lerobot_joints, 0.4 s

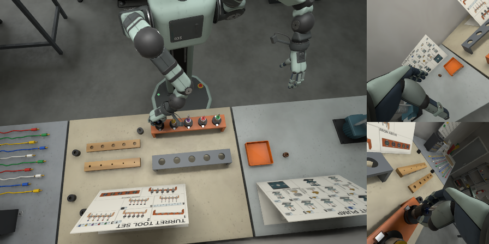R joints 126 -6 28 109 59 -26 93, 431 -204 145, 0 0 -100, -5 -100 0, 25, tips 10 21 104, 20 57 105, 5 59 105, -8 36 47. L joints 156 -14 -59 124 -56 -11 -15, 430 346 354, 0 0 -100, -100 0 0, 81, tips 13 10 103, 18 -89 104, 3 -89 105, -11 -90 102. Torso joints 760. Base. Camera 785 -162 1087, -33 7 -94, 23 97 0
{"right_j1.pos": 126.1, "right_j2.pos": -6.4, "right_j3.pos": 28.2, "right_j4.pos": 108.6, "right_j5.pos": 59.2, "right_j6.pos": -25.6, "right_j7.pos": 93.0, "right_grip.pos": 31, "right_thumb_x.pos": 9.6, "right_thumb_y.pos": 20.7, "right_thumb_z.pos": 103.9, "right_index_x.pos": 20.3, "right_index_y.pos": 56.9, "right_index_z.pos": 104.7, "right_middle_x.pos": 4.9, "right_middle_y.pos": 59.0, "right_middle_z.pos": 104.7, "right_ring_x.pos": -8.3, "right_ring_y.pos": 35.9, "right_ring_z.pos": 47.1, "left_j1.pos": 155.5, "left_j2.pos": -14.4, "left_j3.pos": -59.0, "left_j4.pos": 123.9, "left_j5.pos": -56.0, "left_j6.pos": -10.8, "left_j7.pos": -15.1, "left_grip.pos": 100, "left_thumb_x.pos": 12.6, "left_thumb_y.pos": 10.3, "left_thumb_z.pos": 103.3, "left_index_x.pos": 17.7, "left_index_y.pos": -89.0, "left_index_z.pos": 104.3, "left_middle_x.pos": 3.4, "left_middle_y.pos": -89.5, "left_middle_z.pos": 105.3, "left_ring_x.pos": -10.5, "left_ring_y.pos": -90.1, "left_ring_z.pos": 102.1, "t1.pos": 760.2, "forward.pos": 0.0, "left.pos": 0.0, "turn_left.pos": 0.0}

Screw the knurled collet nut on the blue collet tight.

{"right_j1.pos": 123.5, "right_j2.pos": -5.6, "right_j3.pos": 28.0, "right_j4.pos": 102.1, "right_j5.pos": 61.9, "right_j6.pos": -34.4, "right_j7.pos": 98.6, "right_grip.pos": 12, "right_thumb_x.pos": 19.7, "right_thumb_y.pos": 58.8, "right_thumb_z.pos": 84.8, "right_index_x.pos": 17.9, "right_index_y.pos": 37.6, "right_index_z.pos": 97.8, "right_middle_x.pos": 4.0, "right_middle_y.pos": 39.3, "right_middle_z.pos": 95.7, "right_ring_x.pos": -8.3, "right_ring_y.pos": 35.2, "right_ring_z.pos": 47.8, "left_j1.pos": 155.6, "left_j2.pos": -14.4, "left_j3.pos": -59.0, "left_j4.pos": 123.9, "left_j5.pos": -56.0, "left_j6.pos": -10.9, "left_j7.pos": -15.1, "left_grip.pos": 100, "left_thumb_x.pos": 12.6, "left_thumb_y.pos": 10.3, "left_thumb_z.pos": 103.3, "left_index_x.pos": 17.7, "left_index_y.pos": -89.0, "left_index_z.pos": 104.3, "left_middle_x.pos": 3.4, "left_middle_y.pos": -89.5, "left_middle_z.pos": 105.3, "left_ring_x.pos": -10.5, "left_ring_y.pos": -90.1, "left_ring_z.pos": 102.1, "t1.pos": 760.1, "forward.pos": 0.0, "left.pos": -0.2, "turn_left.pos": 0.0}
